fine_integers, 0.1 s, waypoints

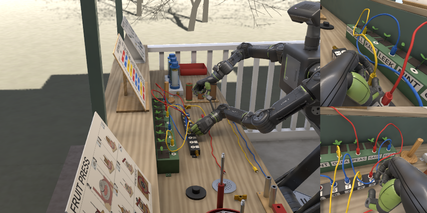R 506 -242 152, 28 37 -89, 81 -59 1, 12, tips 17 28 107, 17 66 108, 6 43 74, -10 40 66, -21 39 59. L 599 -38 48, 79 -22 -57, -36 -92 -14, 0, tips 22 -37 105, 18 -59 108, 7 -45 63, -10 -44 56, -22 -42 51. Base. Camera 811 1560 886, -4 -92 -40, -100 5 -2
50570,-24202,15207,-25557,-12960,-6252,1231,1699,2763,10672,1740,6644,10774,607,4344,7424,-1009,4008,6587,-2143,3933,5913,59853,-3828,4816,26725,-6002,14387,16,2156,-3653,10541,1827,-5864,10787,665,-4472,6268,-1012,-4359,5585,-2197,-4169,5073,0,0,0

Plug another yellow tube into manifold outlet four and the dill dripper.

50664,-24227,15141,-25535,-12988,-6290,1300,1704,2741,10661,1739,6611,10795,605,4356,7446,-1014,4102,6605,-2127,3922,5873,59625,-3916,3318,26758,-5973,14151,0,2093,-5648,9291,2315,-3798,9383,663,-4470,6277,-1065,-4349,5588,-2164,-4227,5002,-5,12,0
